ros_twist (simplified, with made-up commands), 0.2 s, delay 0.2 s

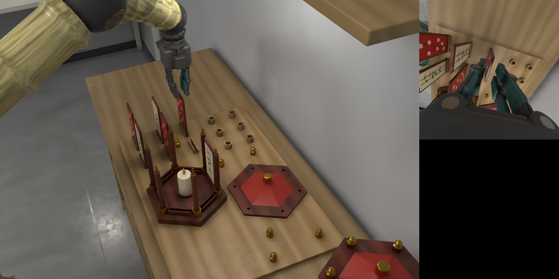R 847 62 184, 0 -1 -100, 97 -24 0, 22. Base. Camera 274 -974 974, 41 64 -65, 81 -58 -5

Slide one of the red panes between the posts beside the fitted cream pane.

twist: {linear: {x: -0.003, y: 0.000, z: -0.089}, angular: {x: 0.00, y: 0.00, z: 0.00}}
gripper: {position: 0.022}
cmd_vel: {linear: {x: 0.000, y: 0.000}, angular: {z: 0.00}}
